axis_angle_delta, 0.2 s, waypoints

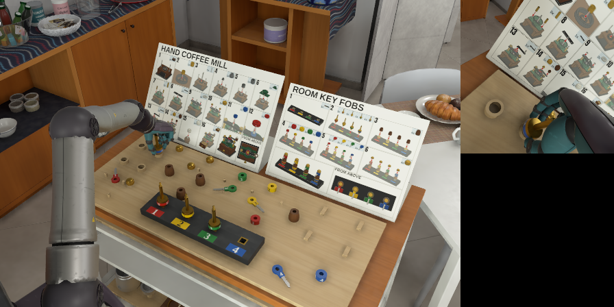R 603 421 864, 0 0 -100, 98 21 0, 28, tips 15 21 124, 24 65 125, 6 63 125, -10 40 65, -21 39 59. Base. Camera -104 -610 1783, 56 55 -61, 69 -72 -1

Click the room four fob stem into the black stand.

position: 0.0 0.0 0.7; gripper: 1.2; thumb: 0.2 1.5 -0.3; index: -0.2 -0.9 -0.2; middle: -0.1 -0.8 -0.2; ring: 0.0 0.0 -0.3; little: 0.1 0.0 -0.3
base: 0.0 0.0 0.0
